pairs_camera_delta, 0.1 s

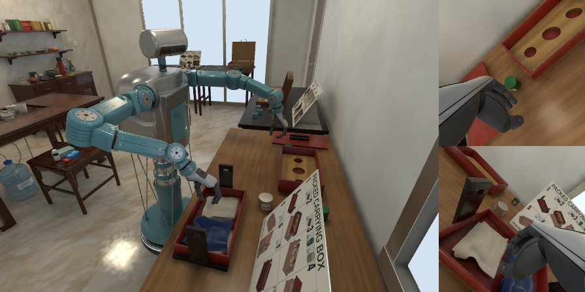R -43 198 845, 3 88 47, 97 9 -23, 32, tips 15 23 124, 21 71 125, 4 70 125. L 323 -64 1314, -37 77 51, -90 -44 0, 26, tips 15 -26 124, 21 -68 125, 4 -68 125. Base. Camera 664, -3 -88 -47

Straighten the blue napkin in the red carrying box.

R: position x=-18 y=+24 z=-44 rotation rx=+1.0 ry=-4.4 rz=+4.0 grip=+1 thumb thumb_x=+0 thumb_y=-1 thumb_z=+1 index index_x=+0 index_y=+0 index_z=+0 middle middle_x=+0 middle_y=+0 middle_z=+0 | L: position x=+0 y=+0 z=+0 thumb thumb_x=+0 thumb_y=+0 thumb_z=+0 index index_x=+0 index_y=-1 index_z=+0 middle middle_x=+0 middle_y=-1 middle_z=-1 | base forward=+0 left=+0 turn_left=+0.0
